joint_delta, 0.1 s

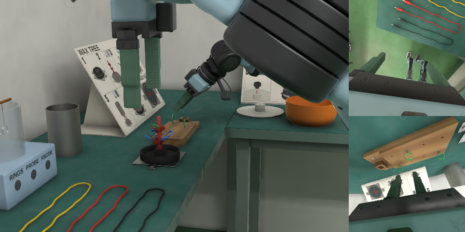R joints 147 89 -114 120 58 -59 -127, 534 -479 88, 67 -12 -74, 22 98 3, 31. L joints 161 48 -95 100 119 -108 55, 459 259 292, 0 0 -100, 0 -100 0, 110. Torso joints 310. Base. Camera 309 859 416, 17 -95 -26, -98 -17 -2

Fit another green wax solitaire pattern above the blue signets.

R485534497480514566397500
